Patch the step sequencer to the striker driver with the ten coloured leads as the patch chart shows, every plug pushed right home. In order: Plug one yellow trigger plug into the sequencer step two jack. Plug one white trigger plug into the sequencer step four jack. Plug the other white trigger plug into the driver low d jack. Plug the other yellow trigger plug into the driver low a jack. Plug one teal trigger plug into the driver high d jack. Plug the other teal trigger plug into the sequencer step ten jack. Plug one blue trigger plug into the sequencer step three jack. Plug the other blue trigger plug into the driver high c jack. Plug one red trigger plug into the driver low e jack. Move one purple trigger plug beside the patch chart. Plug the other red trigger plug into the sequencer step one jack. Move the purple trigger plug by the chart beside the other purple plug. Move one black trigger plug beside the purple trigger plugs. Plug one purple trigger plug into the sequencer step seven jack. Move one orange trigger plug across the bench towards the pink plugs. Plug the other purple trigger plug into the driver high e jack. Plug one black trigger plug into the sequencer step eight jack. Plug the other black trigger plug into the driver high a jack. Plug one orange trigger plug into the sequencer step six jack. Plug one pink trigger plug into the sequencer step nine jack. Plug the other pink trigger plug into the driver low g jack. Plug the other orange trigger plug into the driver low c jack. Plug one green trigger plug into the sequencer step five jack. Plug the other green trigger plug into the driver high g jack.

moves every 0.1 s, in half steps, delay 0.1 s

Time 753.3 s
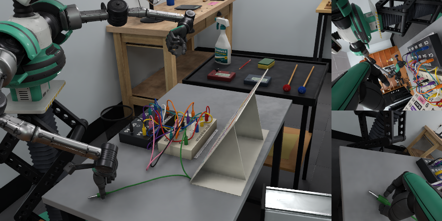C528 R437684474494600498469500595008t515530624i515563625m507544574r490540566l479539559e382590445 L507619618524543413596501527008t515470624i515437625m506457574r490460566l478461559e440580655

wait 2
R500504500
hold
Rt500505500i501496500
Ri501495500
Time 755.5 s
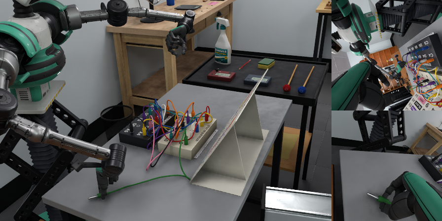C528 R437684474481598494469500595002t515534624i517557625m507544566r490541558l479540553e389593447 L507619618524543413596501527008t515470624i515437625m506457574r490460566l478461559e440580656

R509506503485500539500m500501498r500501499l500501499
R509506503485500539500
R509506503485500539500
R509508503487500538500t502514496r499501499l500501499
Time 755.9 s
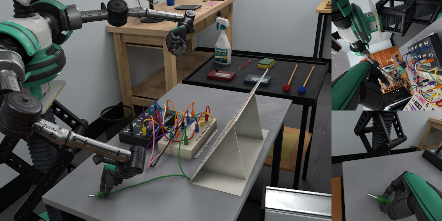C528 R438684474455588485469500595002t516534624i517558625m507545563r490541557l478541551e401600453 L507619618524543413596501527008t515470624i515437625m506457574r490460566l478461559e440580656

R508508502488500535500
R507508503488498532500
R506506501490498524500
R504504502495500513500
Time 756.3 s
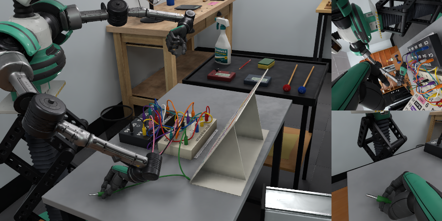C528 R439684474435573479469499595002t517534624i517558625m507545563r490542556l478542551e412607463 L507619618524543413596501527008t515470624i515437625m506457574r490460566l478461559e440580656

Rt499515495r500501500
hold
hold
R500496500
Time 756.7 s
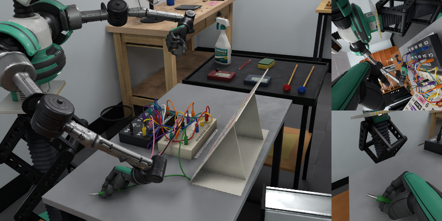C528 R439684475431568478469500595002t517534624i517558625m507545563r490543556l478542550e415608466 L507619618524543413596501527008t515470624i515437625m506457574r490460566l478461559e440580656

R500490500
R500474500
R501456502501500497500e489470476
R505440514503504491500e474456462
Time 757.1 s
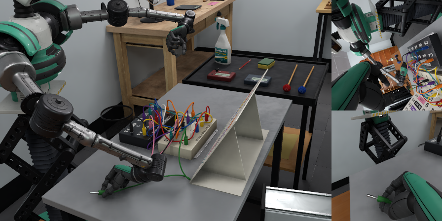C528 R439682475431568477469500595002t515535624i517558625m507545563r490543556l478542551e414607465 L507620618524543413596501527008t515470624i515437625m506457574r490460566l478461559e440580656

R504432527506510481500e461452449
R505430535509514474500e446450445
R507426542510516469500
R507426546510518469500
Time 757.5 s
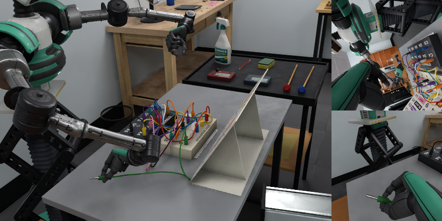C528 R440670480439577483474500596002t515535624i517558625m507545563r490543556l478542551e406598455 L507620618524543413596501527008t515470624i515437625m506457574r490460566l478461559e440580655

R507426546509518467500
R507428546508518466500
R507430546508518466500
R509440549508518466500
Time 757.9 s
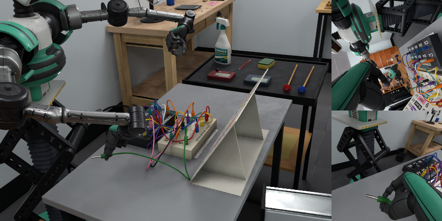C528 R443653491461592495487500599002t515535624i517558625m507545563r490543556l478542551e391587446 L507619618524543413596501527008t515470624i515437625m506457574r490460566l478461559e440580655

R511454555506516467500
R514474563506516467500
R517488568503518466500
R519498570502518464500
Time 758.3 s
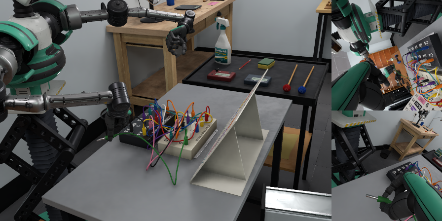C528 R446646501481598501496498600002t515535624i517558625m507545563r490543556l478542551e385584444 L507619618524543413596501527008t515470624i515437625m506457574r490460566l478461559e440580655

R517500571501516466500
R517500571501516466500
R518500572500518464500
R518500572498518462500
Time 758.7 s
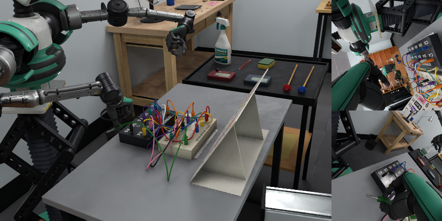C528 R451645516505600502508498600002t515535624i517558625m507545563r490543556l478542551e382584444 L507619618524543413596501527008t515470624i515437625m506457574r490460566l478461559e440580655

R518500572497518463500
R518500572495516465500
R518502572495516465500e542516512
R519502574495516465500e554526519
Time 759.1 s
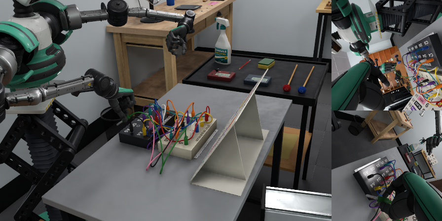C528 R456645530530595497519497598002t515535624i517558625m507545563r490543556l478542551e385586445 L507619618524543413596501527008t515470624i515437625m506457574r490460566l478461559e440580655

R519500574492516464500
R519502574492518464500
R520502576492518464500
R519504574491518465500
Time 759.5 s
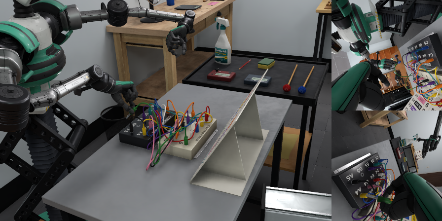C528 R461645545551585488530496595002t515535624i517558625m507545563r490543556l478542551e398593450 L507619618524543413596501527008t515470624i515437625m506457574r490460566l478461559e440580656

R514512570489518466500
R501528562489516469500
R487544552489514474500
R482542537494510480500
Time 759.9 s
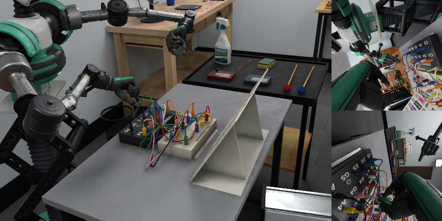C528 R463648560567570474541494591002t515535624i517558625m507545563r490543556l478542551e413612467 L507620618524543413596501527008t515470624i515437625m506457574r490460566l478461559e440580656

R485532525495506486500e509534538
R493518512
hold
hold
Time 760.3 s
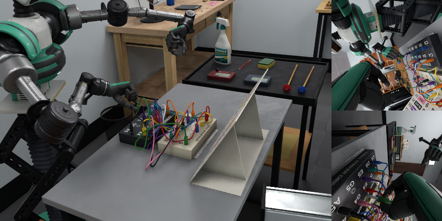C528 R461653564571563470544493590002t515535624i517558625m507545563r490543556l478542551e414617472 L507619618524543413596501527008t515470624i515437625m506457574r490460566l478461559e440580655

hold
hold
hold
hold
hold
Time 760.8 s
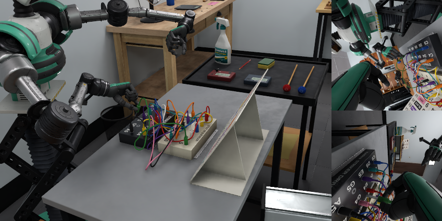C528 R461654564571563470544493590002t515535624i517558625m507545563r490543556l478542551e414617472 L507619618524543413596501527008t515470624i515437625m506457574r490460566l478461559e440580655

hold
hold
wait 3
R498504501503502491500
R498510501506502481500
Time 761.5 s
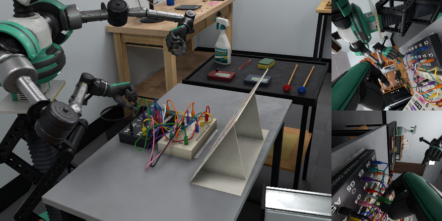C528 R461654564571563470544493590002t515535624i517558625m507545563r490543556l478542551e414617472 L507619618524543413596501527008t515470624i515437625m506457574r490460566l478461559e440580655

R497520499507502478500
R499526498506502481500
R497532499504502488500
R498530501
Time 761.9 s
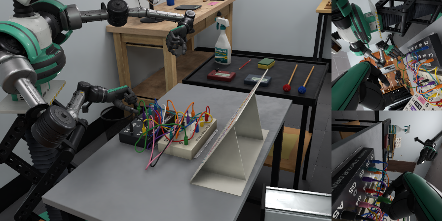C528 R461658564579554471544483588002t515535624i517558625m507545563r490543556l478542551e410622472 L507619618524543413596501527008t515470624i515437625m506457574r490460566l478461559e440580655

R498518501
hold
hold
hold
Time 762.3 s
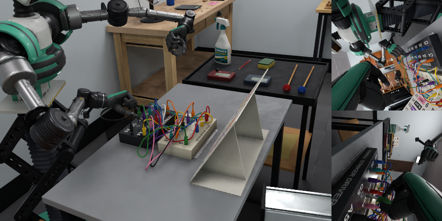C528 R461661564580553471544482588002t515535624i517558625m507545563r490543556l478542551e410623473 L507619618524543413596501527008t515470624i515437625m506457574r490460566l478461559e440580655

hold
hold
R502498499
hold
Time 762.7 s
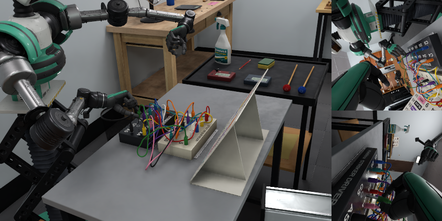C528 R461661564580553471544482588002t515535624i517558625m507545563r490543556l478542551e410623473 L507619618524543413596501527008t515470624i515437625m506457574r490460566l478461559e440580655

hold
hold
R499506503
R499512503
R498514501
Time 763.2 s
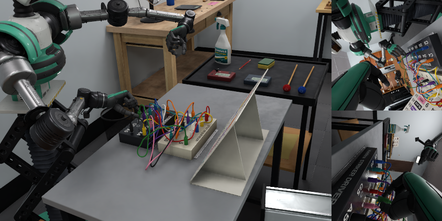C528 R462661564580553471544482588002t515535624i517558625m507545563r490543556l478542551e410623473 L507619618524543413596501527008t515470624i515437625m506457574r490460566l478461559e440580655

R500512500
R500510500
R500506500
Rt503514495
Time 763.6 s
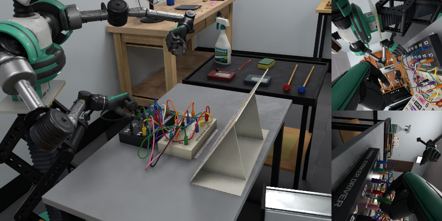C528 R462664565580553471544482588002t515535624i517558625m507545563r490543556l478542551e409624473 L507619618524543413596501527008t515470624i515437625m506457574r490460566l478461559e440580655

hold
R500500500
hold
hold
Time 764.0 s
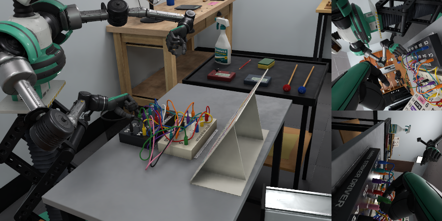C528 R462664565580553471544482588002t515535624i517558625m507545563r490543556l478542551e409624473 L507619618524543413596501527008t515470624i515437625m506457574r490460566l478461559e440580655

R498500501
hold
hold
hold
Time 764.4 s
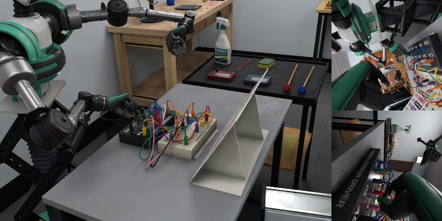C528 R462664565580553471544482588002t515535624i517558625m507545563r490543556l478542551e409624474 L507619618524543413596501527008t515470624i515437625m506457574r490460566l478461559e440580655

hold
R498502501
R494504502
R489504502
R489502505e504500502
R491506504
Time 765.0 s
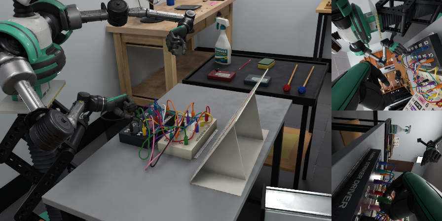C528 R460665565580553471544482588002t515535624i517558625m507545563r490543556l478542551e409624474 L507619618524543413596501527008t515470624i515437625m506457574r490460566l478461559e440580655

R495508503
R496512501
R497512499
hold
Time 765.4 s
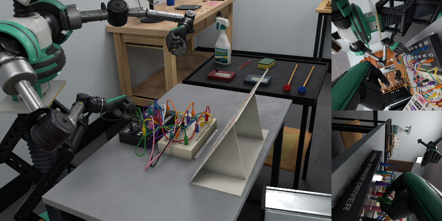C528 R459667566580553471544482588002t514535624i517558625m507545563r490543556l478542551e409625475 L507619618524543413596501527008t515470624i515437625m506457574r490460566l478461559e440580655

R500504500
hold
hold
hold
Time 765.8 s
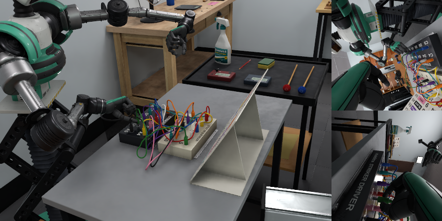C528 R459668566580553471544482588002t514535624i517558625m507545563r490543556l478542551e409625475 L507619618524543413596501527008t515470624i515437625m506457574r490460566l478461559e440580655

Rt502511497i500490497
Rt501504499i500496499
Rt500499500i500501500
Rt500499500
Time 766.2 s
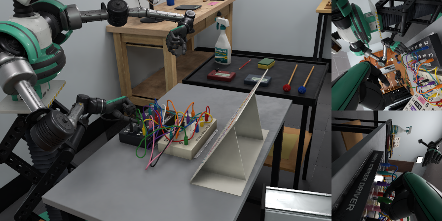C528 R459668566580553471544482588004t514534624i517560625m507545563r490543556l478542551e409625475 L507619618524543413596501527008t515470624i515437625m506457574r490460566l478461559e440580655

Rt500498500i500502500
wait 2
Rm500500501
Rt501499500m500499505r500500503l500499501
Ri499501500m500499504r500499504l501498505
Rm500499507r500498507l501498507
R502496499493498507500i499501500l501498506
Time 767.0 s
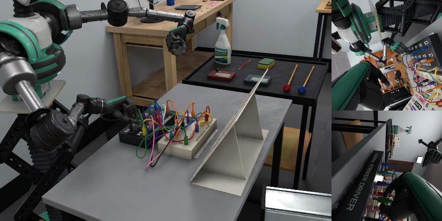C528 R459668566580553471544482588006t514532624i516561626m507544567r490543558l478541552e409625475 L507619618524543413596501527008t515470624i515437625m506457574r490460566l478461559e440580655

R502494499487498516500m499500505r500500503l500500503
R503492501483498521500r500500502l500500502
R501494502484500519500m500500502r500500502
R501494502489500512500m500500502r500499502
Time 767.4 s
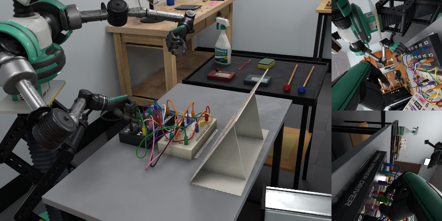C528 R459667565575558468544493590007t515531624i516563626m506543572r490541564l478540558e411624475 L507619618524543413596501527008t515470624i515437625m506457574r490460566l478461559e440580655

Rl500499501
hold
hold
Rt500504500i500495500
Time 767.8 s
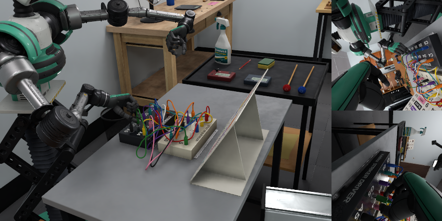C528 R459667565572560465544500590007t515531624i516563626m506543574r490540566l478539560e413623476 L507619618524543413596501527008t515470624i515437625m506457574r490460566l478461559e440580655

hold
Rt500504500i500494500
Rt501500500i500497499
Rt502513495i503484494m500500499r500500499l501500499
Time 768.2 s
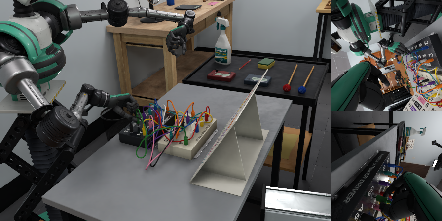C528 R459666566572560465544500590003t515534624i515560626m506543574r490540566l478539560e413623476 L507619618524543413596501527008t515470624i515437625m506457574r490460566l478461559e440580655

Rt503527488i505471486m500500497r500500497l501500497
Rt505537481i508463479
Rm500500497r500500497
Ri507463478m500500497r500500497l501501497
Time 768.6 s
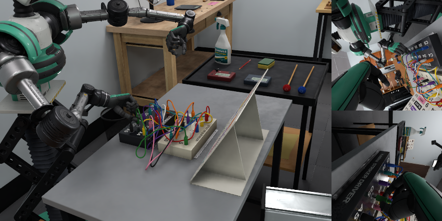C528 R460666566572560465544500590000t516536623i516558626m506543572r490540563l479539557e413623476 L507619618524543413596501527008t515470624i515437625m506457574r490460566l478461559e440580655

Rm500500497
Ri508464479m500500497r500500497
Rt504534482m500500497r500501497l500500498
hold
R497502499m500500497r500501497l500500498
R497508499
